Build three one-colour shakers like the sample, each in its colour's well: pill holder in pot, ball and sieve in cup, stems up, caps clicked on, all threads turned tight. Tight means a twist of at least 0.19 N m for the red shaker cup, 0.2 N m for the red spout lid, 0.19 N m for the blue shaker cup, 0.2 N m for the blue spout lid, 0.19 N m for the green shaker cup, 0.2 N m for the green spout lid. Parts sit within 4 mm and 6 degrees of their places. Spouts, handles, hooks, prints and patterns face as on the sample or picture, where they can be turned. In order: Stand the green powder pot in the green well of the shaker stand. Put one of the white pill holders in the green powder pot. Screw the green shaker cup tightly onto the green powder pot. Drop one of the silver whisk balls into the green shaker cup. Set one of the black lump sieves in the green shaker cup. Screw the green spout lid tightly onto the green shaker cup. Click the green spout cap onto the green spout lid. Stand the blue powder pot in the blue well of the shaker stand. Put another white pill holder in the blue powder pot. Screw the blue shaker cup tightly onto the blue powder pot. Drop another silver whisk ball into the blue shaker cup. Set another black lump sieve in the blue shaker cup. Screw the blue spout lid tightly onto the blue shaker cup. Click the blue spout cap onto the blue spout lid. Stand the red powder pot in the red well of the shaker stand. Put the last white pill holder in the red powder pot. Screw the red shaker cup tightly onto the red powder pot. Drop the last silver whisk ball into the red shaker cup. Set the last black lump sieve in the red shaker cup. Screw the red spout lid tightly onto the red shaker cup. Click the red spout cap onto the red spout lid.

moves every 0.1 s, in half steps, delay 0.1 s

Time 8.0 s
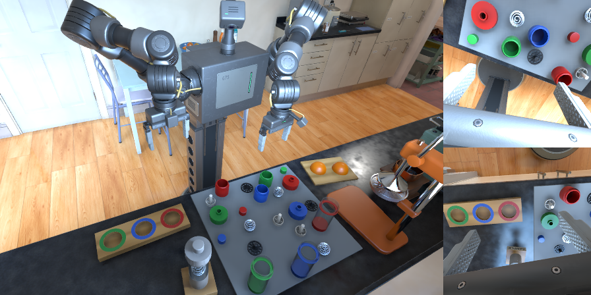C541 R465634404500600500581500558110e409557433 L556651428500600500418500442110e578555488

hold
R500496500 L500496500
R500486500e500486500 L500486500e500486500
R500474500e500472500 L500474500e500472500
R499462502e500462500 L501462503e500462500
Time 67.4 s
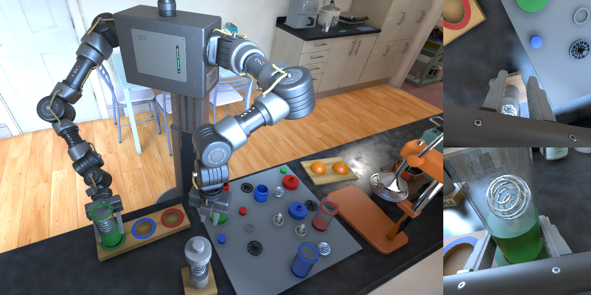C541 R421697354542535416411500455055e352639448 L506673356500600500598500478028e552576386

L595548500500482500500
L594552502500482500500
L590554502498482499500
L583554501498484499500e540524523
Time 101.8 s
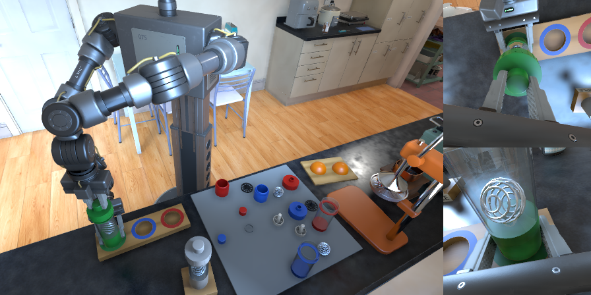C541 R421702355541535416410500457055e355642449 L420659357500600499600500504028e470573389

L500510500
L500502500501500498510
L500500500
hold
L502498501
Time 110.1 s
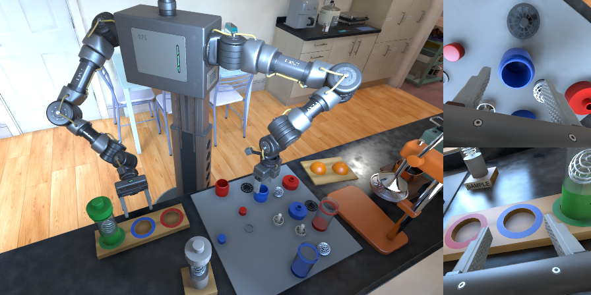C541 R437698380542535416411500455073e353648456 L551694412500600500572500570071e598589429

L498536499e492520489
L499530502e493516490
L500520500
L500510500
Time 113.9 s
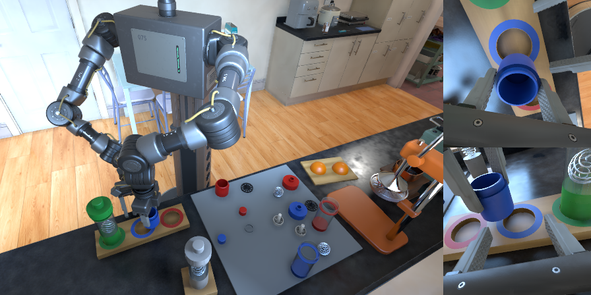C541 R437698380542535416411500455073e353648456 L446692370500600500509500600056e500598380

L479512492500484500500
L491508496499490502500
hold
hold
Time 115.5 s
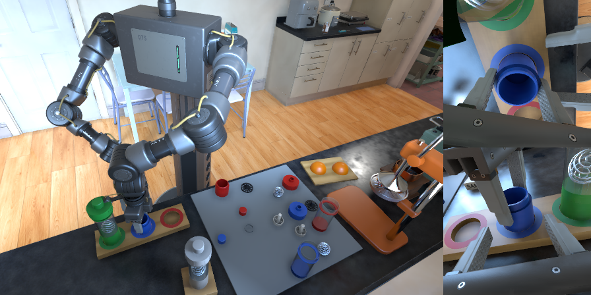C541 R437698380542535416411500455073e353648456 L442699370500600500500500600056e495602381

hold
L499508502
L499516502500500500510
hold
hold
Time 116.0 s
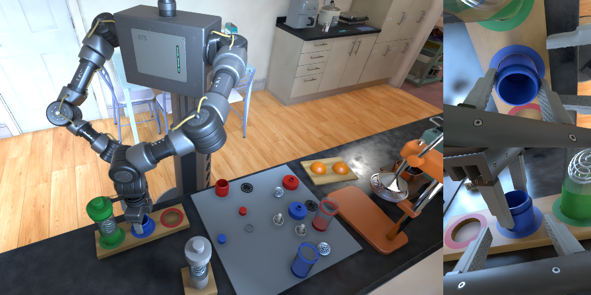C541 R437698380542535416411500455073e353648456 L442701370500600500500500600057e495604382

hold
hold
L500486500500498500500
L502470501500496500500
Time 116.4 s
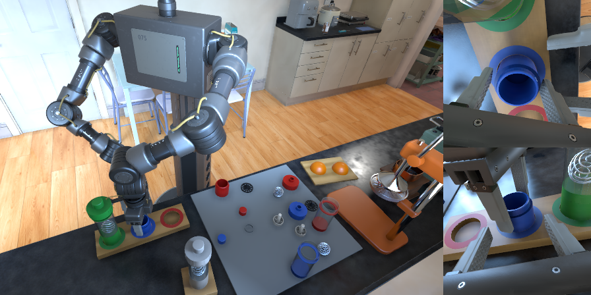C541 R437698380542535416411500455073e353648456 L442701370500600500500500600066e495603382

L504462500500494500500
L513462501500494500500
L533472505500494500500
L558486507500494500461
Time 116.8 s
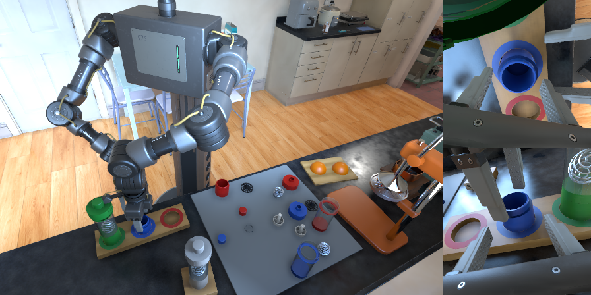C541 R437698380542535416411500455073e353648456 L444693370500600500495500600066e500599380

L583494510500494500500
L601494512500494500500e599488496
L611494512500494500500
L612494515500494500500
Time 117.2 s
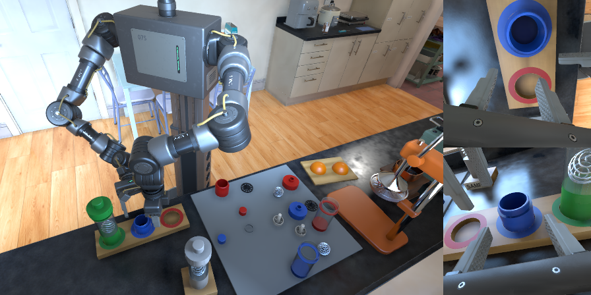C541 R437698380542535416411500455073e353648456 L463691372500600500491500600039e521597379

L611496517501494498500
L610496514501494498500
L609498512500494500500
L610498514502494501500e603488535
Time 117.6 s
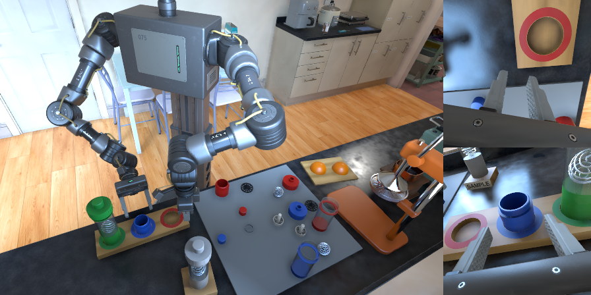C541 R437698380542535416411500455073e353648456 L486690375500600499486501599027e544596383

L614498516502494501500e604482542
L612498515500496500500
L610500514500496500500
L609500513501494498500
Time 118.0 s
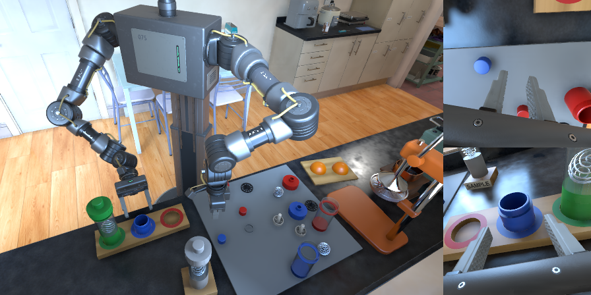C541 R437698380542535416411500455073e353648456 L510690377500600500483500599027e565594393

L609500513501494498500
L610500514500494500500
L610502514500494500500
L610502514500494500500
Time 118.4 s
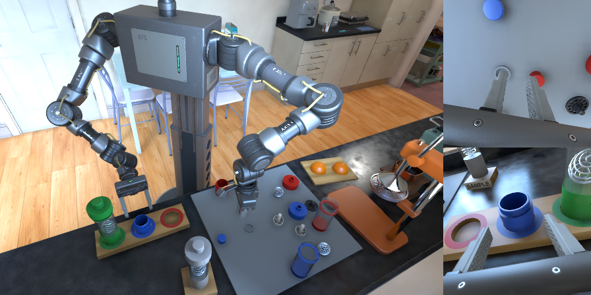C541 R437698380542535416411500455073e353648456 L534690380500600500478500598027e583592408

L606502514500494500500
L598504513500494500500
L583506510500494500500
L567506507498494499500
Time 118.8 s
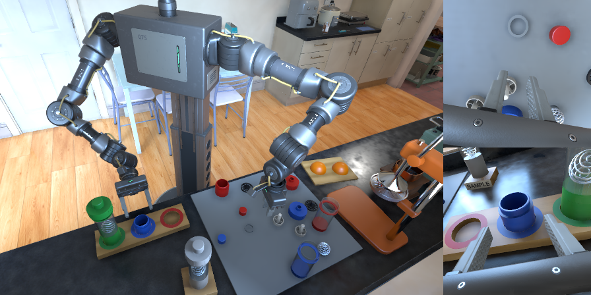C541 R437698380542535416411500455073e353648456 L556691382499600500474500597027e593590421

L546508506499494497500
L530508503501494498500
L513504501
hold
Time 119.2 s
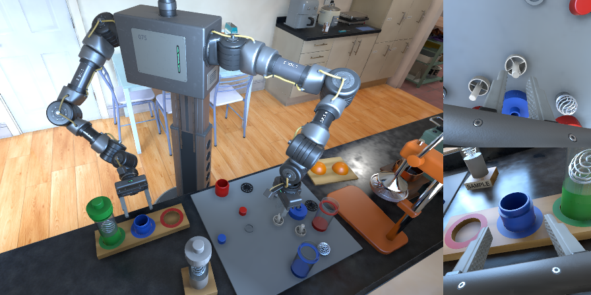C541 R437698380542535416411500455073e353648456 L565693383500600500470500595027e595590424

hold
L500500500
L500502500
L500510500
L498520499
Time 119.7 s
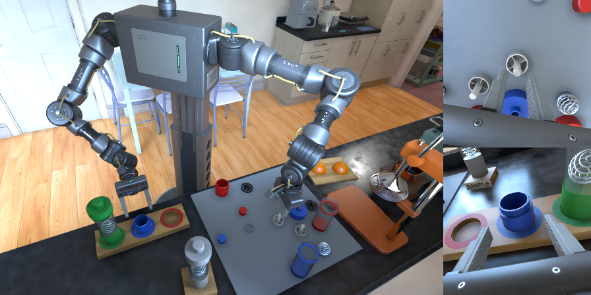C541 R437698380542535416411500455073e353648456 L565694383500600500470500595027e595590424

L498528499
L498528499
L498524499
L500516500
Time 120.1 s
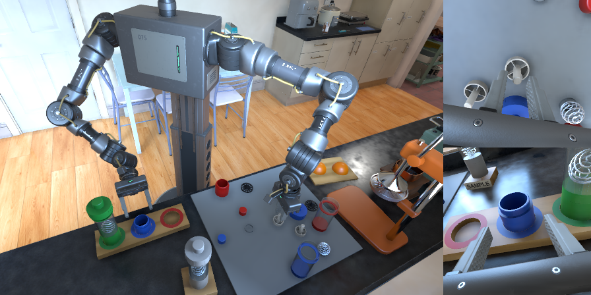C541 R437698380542535416411500455073e353648456 L565699383500600500470500595027e594592422

hold
L500502500
L500500500
L500500500500500500481e499494497
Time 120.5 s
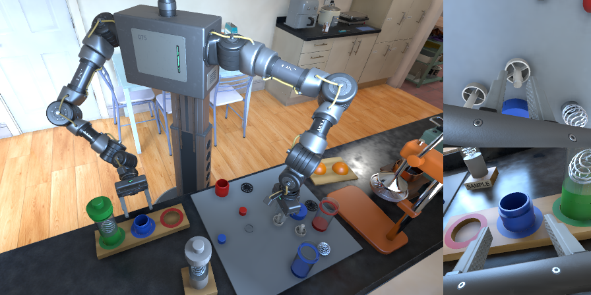C541 R437698380542535416411500455073e353648456 L565700383500600500470500595027e593593422

hold
hold
hold
L497492501
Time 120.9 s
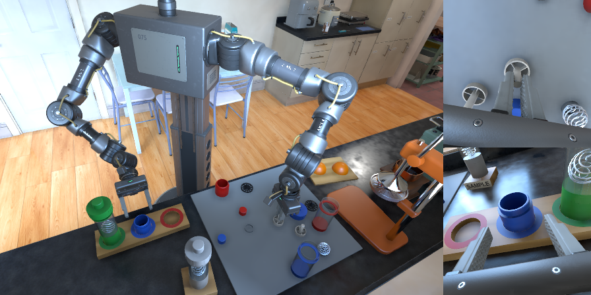C541 R437698380542535416411500455073e353648456 L565700383500600500470500595011e593592421

L497480501500500500497
L483472499500498500500
L461470495500496500500
L431472492500494500500
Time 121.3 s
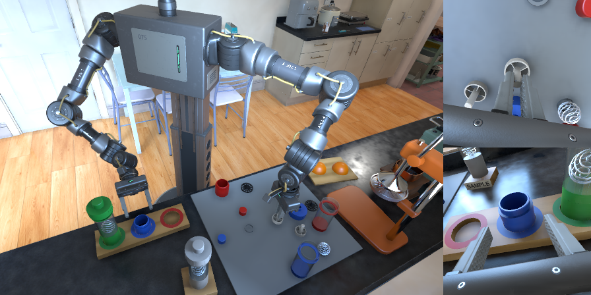C541 R437698380542535416411500455073e353648456 L561695383500600500469500595010e593591421

L408474488500494500500
L396476487500494500500
L388476485500492500500e446500432
L387478487500492500500e436498428
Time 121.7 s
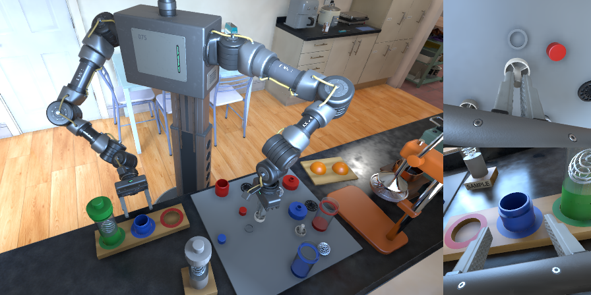C541 R437698380542535416411500455073e353648456 L540690380500600500464500593010e584591409

L389480488500494500500e429500429
L389482488500494500500e420498430
L387482487500494500500e416502434
L389484488502492501500e413500440
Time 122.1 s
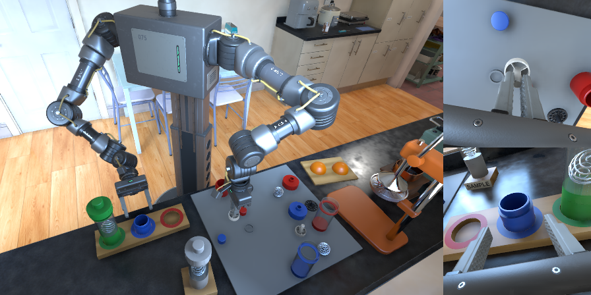C541 R437698380542535416411500455073e353648456 L516686378500600499460501591010e568591395

L385486486502492501500
L387486487500494500500e401488447
L385486486500494500500e391484451
L387486487500494500500e389488459
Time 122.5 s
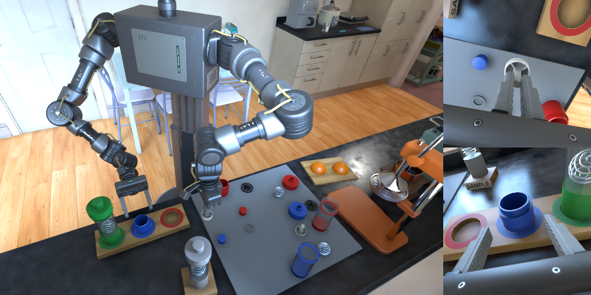C541 R437698380542535416411500455073e353648456 L492683375500600500455500589010e546589383

L389490488500494500500e397494469
Re499500497 L386490489499492502500e388486474
L390492486499492502500e386478480
L390492486499494502500
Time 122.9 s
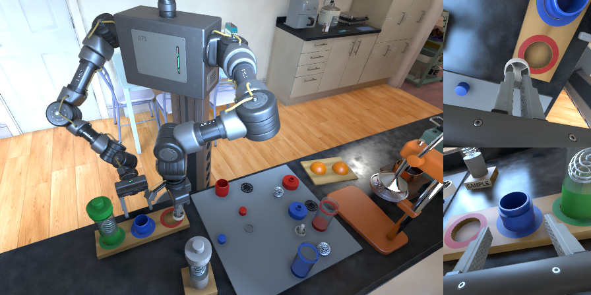C541 R437697379542534416411500455073e353647456 L468681372500600500450500587010e522586378

L393498487500494500500
L406500489500494500500
L421504489500494500500
L443508493500492500500
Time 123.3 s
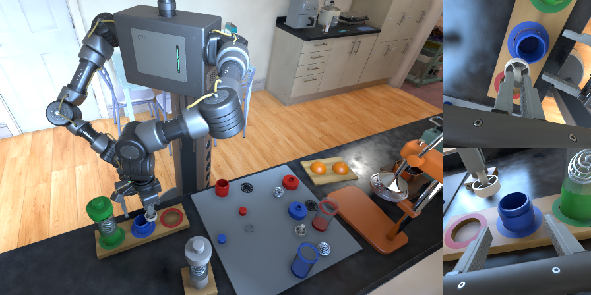C541 R437698380542535416411500455073e353648456 L447681370500600501446500584010e502588378

L466512497497492501500
L483512499
hold
L498500499
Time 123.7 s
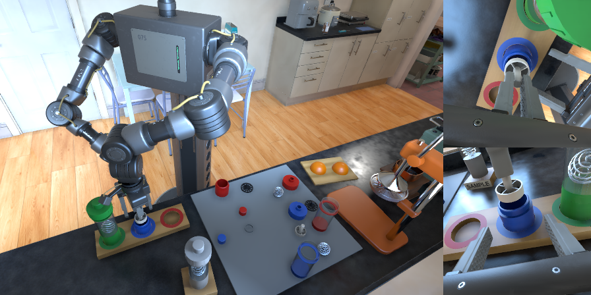C541 R437698380542535416411500455073e353648456 L442683370500600500443500582010e497590379

hold
hold
hold
L502504501
L502510501
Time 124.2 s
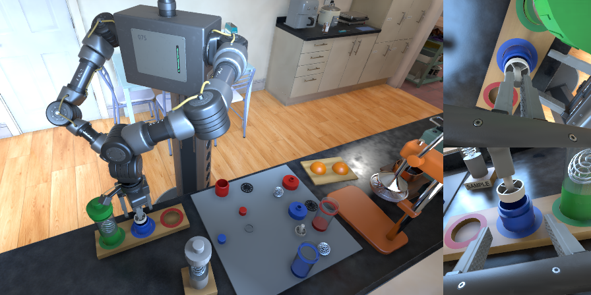C541 R437698380542535416411500455073e353648456 L442684370500600499443500582010e497590379

L502514501
L499516502
L499530502
L499544502
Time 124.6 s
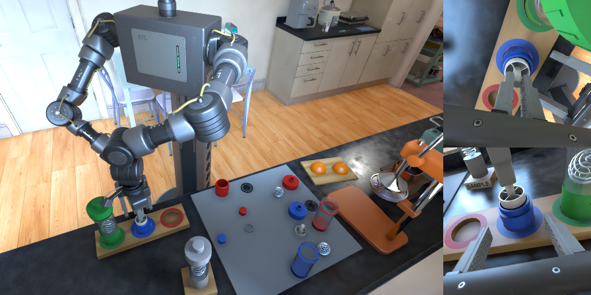C541 R437698380542535416411500455073e353648456 L442688370500600500443500582010e496593380

L500552500e489528506
L500550500
L501534498500498500500
L502518501
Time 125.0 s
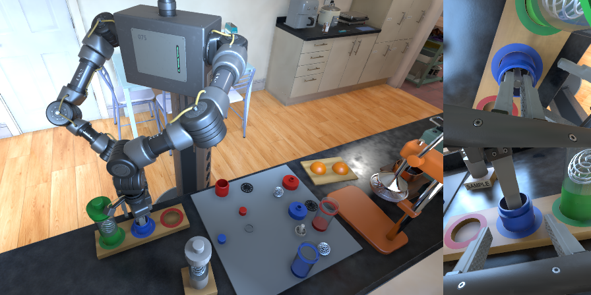C541 R437698380542535416411500455073e353648456 L442698370500600500443500582010e494599381

L499504502500500500500
hold
hold
hold
L500500500500500500505
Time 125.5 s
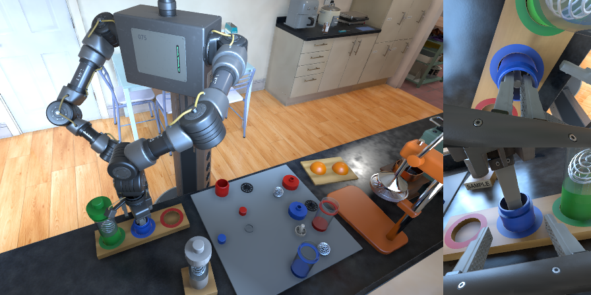C541 R437698380542535416411500455073e353648456 L442698370500600500443500582010e494599381

hold
hold
hold
L500492500
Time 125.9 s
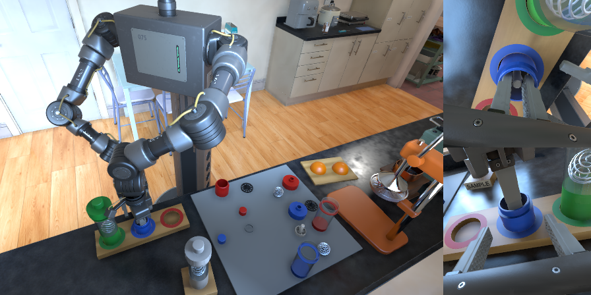C541 R437698380542535416411500455073e353648456 L442698370500600500443500582015e494599381

L500478500500496500500
L507468499500494500500
L517464497500494500500
L537466493500494500540
